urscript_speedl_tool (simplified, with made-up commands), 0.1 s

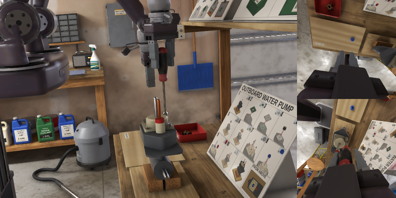R 34 143 1062, -1 100 -1, 81 1 59, 48. L -9 249 1307, 1 100 0, 14 0 -99, 19. Base. Camera 533, -2 23 97, 100 7 0

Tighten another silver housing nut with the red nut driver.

right: speedl(in_tool([-0.003, 0.004, 0.005, 0.01, -0.02, -2.05]), a=5)
right: rq_move(124)
left: speedl(in_tool([0.000, 0.000, 0.000, 0.00, 0.00, 0.00]), a=5)
left: rq_move(204)
set_base([0.000, 0.000, 0.00])
